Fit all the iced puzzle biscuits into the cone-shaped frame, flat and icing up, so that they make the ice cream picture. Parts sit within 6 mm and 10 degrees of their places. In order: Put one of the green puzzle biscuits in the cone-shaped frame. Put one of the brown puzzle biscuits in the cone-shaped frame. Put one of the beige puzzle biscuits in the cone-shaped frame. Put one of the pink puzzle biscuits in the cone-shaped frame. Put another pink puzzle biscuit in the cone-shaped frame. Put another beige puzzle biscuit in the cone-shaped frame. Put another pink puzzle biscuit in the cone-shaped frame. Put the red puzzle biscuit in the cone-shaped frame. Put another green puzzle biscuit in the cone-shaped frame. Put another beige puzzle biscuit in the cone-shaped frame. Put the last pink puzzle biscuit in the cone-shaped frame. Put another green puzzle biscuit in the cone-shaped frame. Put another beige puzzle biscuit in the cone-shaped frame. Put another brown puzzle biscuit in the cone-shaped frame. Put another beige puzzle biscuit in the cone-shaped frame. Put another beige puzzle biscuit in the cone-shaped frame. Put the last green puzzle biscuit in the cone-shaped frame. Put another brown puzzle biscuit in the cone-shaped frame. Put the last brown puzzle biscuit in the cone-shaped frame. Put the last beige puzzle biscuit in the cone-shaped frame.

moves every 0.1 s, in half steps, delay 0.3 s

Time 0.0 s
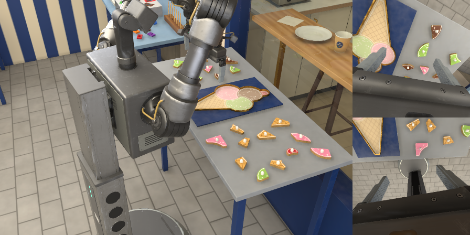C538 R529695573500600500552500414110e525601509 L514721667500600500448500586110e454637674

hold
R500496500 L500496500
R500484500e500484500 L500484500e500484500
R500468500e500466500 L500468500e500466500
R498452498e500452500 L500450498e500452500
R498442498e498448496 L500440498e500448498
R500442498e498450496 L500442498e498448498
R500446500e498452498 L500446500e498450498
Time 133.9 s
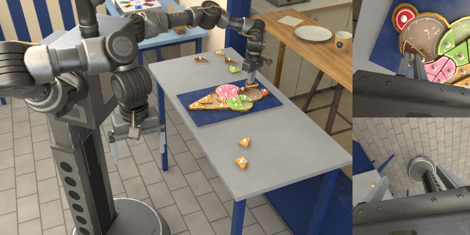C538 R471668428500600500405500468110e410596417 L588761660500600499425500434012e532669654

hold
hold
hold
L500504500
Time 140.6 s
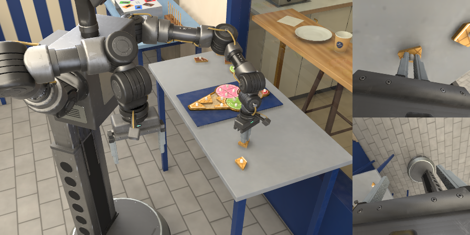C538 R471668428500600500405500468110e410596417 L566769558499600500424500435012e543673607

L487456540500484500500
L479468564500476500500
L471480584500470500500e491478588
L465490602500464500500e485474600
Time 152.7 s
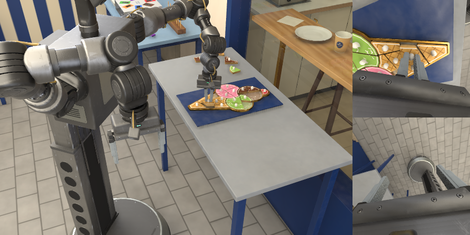C538 R471668428500600500405500468110e410596417 L531764625500600500401500517012e517663675

hold
hold
L500500500
hold
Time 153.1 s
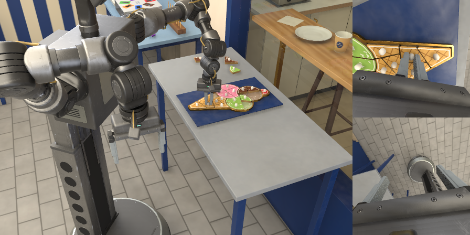C538 R471668428500600500405500468110e410596417 L531768625500600500401500517013e517665674

hold
L500500500500500500507
hold
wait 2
L500490500
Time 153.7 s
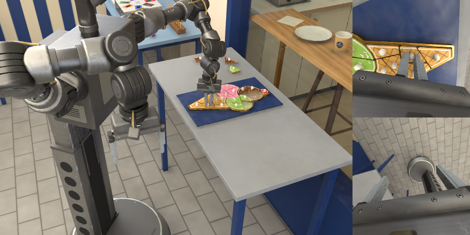C538 R471668428500600500405500468110e410596417 L531768625500600500401500517019e517665674

L500474500
L502456500
L506444502
L518440504
L530446508
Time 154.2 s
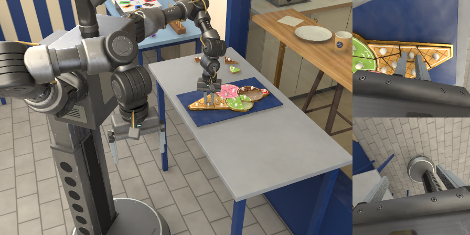C538 R471668428500600500405500468110e410596417 L531765625500600500401500517019e516663676

L542458509
L550472511
L548486511
L540494509
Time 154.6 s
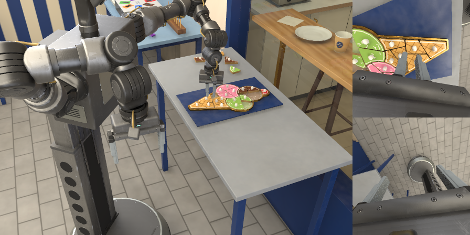C538 R471668428500600500405500468110e410596417 L535755626500600499401500517019e514659677

L526498508
L514500504
L506500502
hold
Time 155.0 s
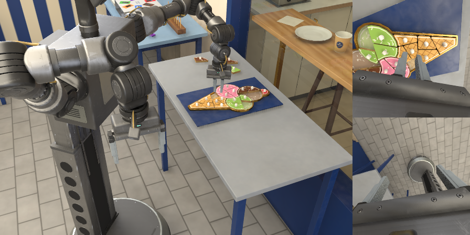C538 R471668428500600500405500468110e410596417 L544752628500600500401500517019e516658676

hold
B500500501
L500500500 B495500508
B486500522
R498498504 L496500506 B475499535
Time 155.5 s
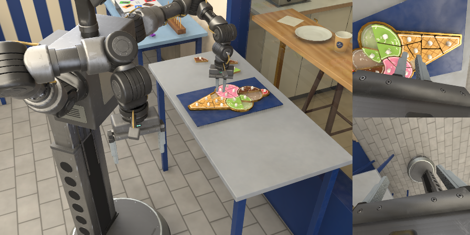C538 R471668428500600500405500468110e410596417 L545752629500600500401500517019e516658676

B466499543
B460499550
R492496502 B456499558
B453499563
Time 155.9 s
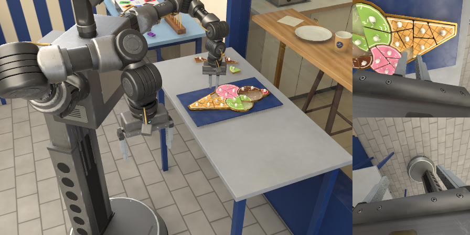C538 R478669437499600500409500459110e418596421 L531752644500600500400500507019e491658691

L500498498 B454499564
R500500500 B458499561
R500500502 B464499554
B471500543
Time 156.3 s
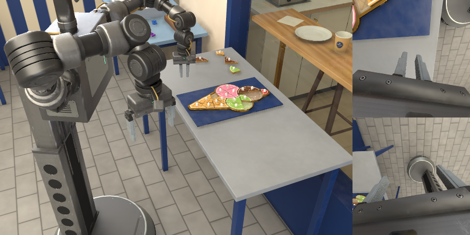C538 R479668457500600500418500443110e424596430 L492752670500600500401500488019e444658709

R504504496 L504500496 B481501528
L508500494 B492501512
R508504492 L510500494 B503501511
B514501523
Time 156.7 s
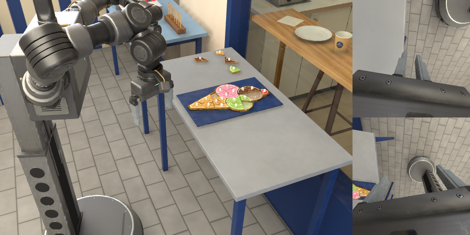C538 R478668474500600500428500431110e428596437 L458752686501600499404501473019e410658716

R508502502 L504504502 B524502542
B533503558
R506500512 L500506508 B539504567
B542504569
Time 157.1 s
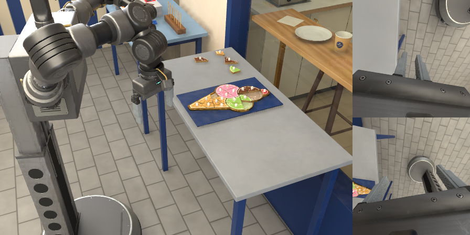C538 R484668477500600500431501428110e440597440 L456751689501600500405501469019e407658718

B542504566
B539503559
B532503549
B523502535
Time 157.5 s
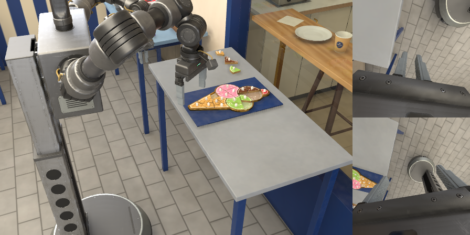C538 R515669506500600500447500415110e479596461 L445752708500600500413500451019e390658726

R494496496 B512501518
R492496492 L498496496 B506501500
B508501485
B517501470
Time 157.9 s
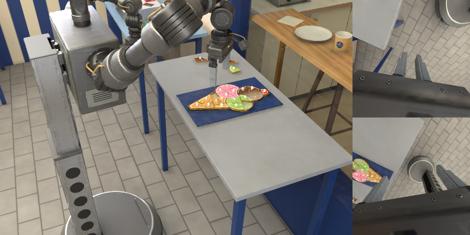C538 R534669528500600499458499409110e500596475 L437752719500600500420500440019e382658729

R506504498 L508502500 B527500455
L514506504 B534499440
R510504502 B540499429
L504498498500502502500 B543498423
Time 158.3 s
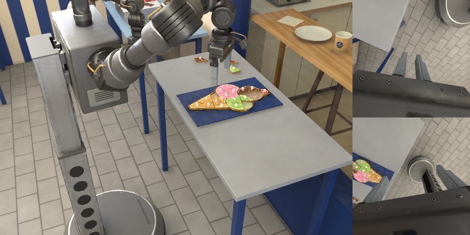C538 R534668522501600500454500411110e499596471 L447751718501600500417501444019e399658732

L498496494 B544497420
B544497418
B542497425
B538497432
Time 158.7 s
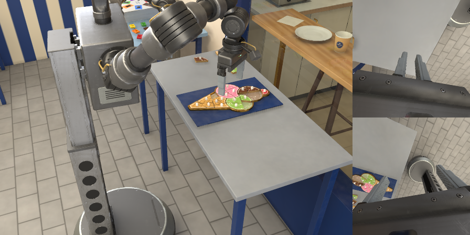C538 R540668504500600500438500422110e493597458 L493752712500600499408500461019e450658735

B532498442
R496498500 B525498456
B516499472
L492496502 B507499487
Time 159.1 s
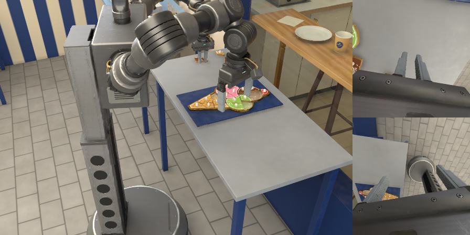C538 R540669482500600500423500436110e485597448 L536752696499600500402499481019e496658728

R496498506 L492498506500498498500
hold
hold
hold
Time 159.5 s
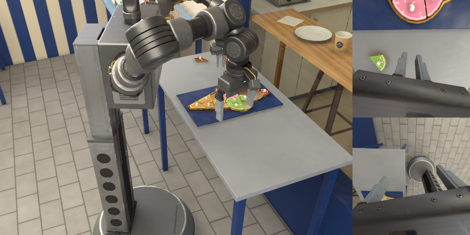C538 R538669474500600500419500442110e483597446 L550752688499600500401499488019e508658725

hold
R500500496
hold
hold
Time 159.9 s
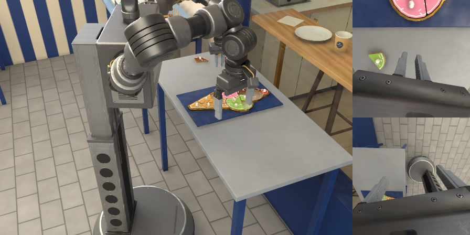C538 R539668476500600500419500442110e483597446 L549752689500600500401500487019e507658725

hold
hold
L504500504500496500500 B500500500
L508502510500492500500
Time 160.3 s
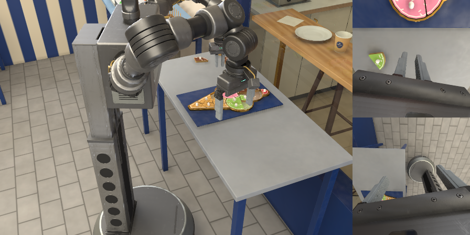C538 R538668476500600500419500441110e483597446 L549752689500600500401500487019e507658725

L516506524500484500500
L526510538500474500500
L539514553500464500500
L547516563500456500500
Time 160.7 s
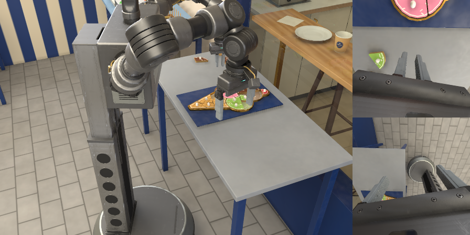C538 R539668476500600500419500441110e483597446 L550752690500600500401500483019e507659725

L553518571500450500500
L555518573500446500500
L549516567502450500500
L543512557502456498500
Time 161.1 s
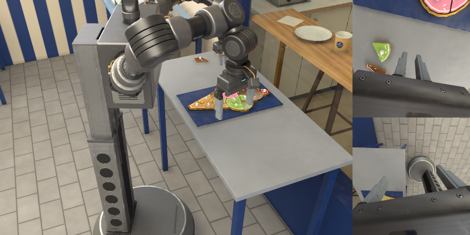C538 R538668476500600500419500441110e483597446 L558755701500600500409500459019e509660724

L531510544502466498500
L520506530500476500500
L512504518500486500500
L508502510
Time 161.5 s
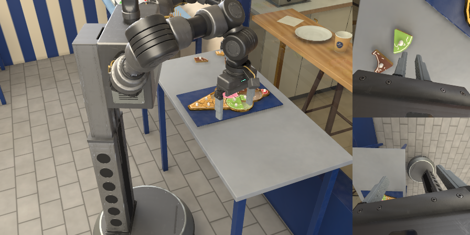C538 R539668476500600500419500441110e483597446 L567758713500600500426500433019e513662722

L504502504502498500500
hold
hold
hold
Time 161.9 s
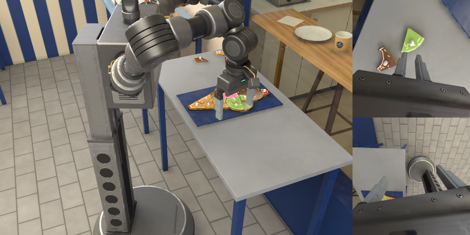C538 R539668476500600500419500441110e483597446 L569759717500600500432500426019e515663721

L502508496
L506518494500500498500
L512532490
L514540488
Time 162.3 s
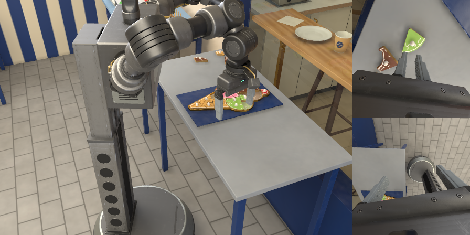C538 R538668476500600500419500441110e483597446 L569759716500600500433500426019e515663720

L512542488
L508538492
L504528496
L502518498
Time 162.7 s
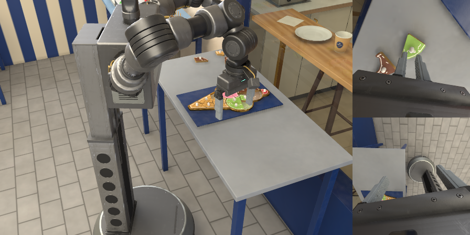C538 R539668476500600500419500441110e483597446 L572766714500600500433500426019e519666718

hold
hold
hold
L500500500500500500492
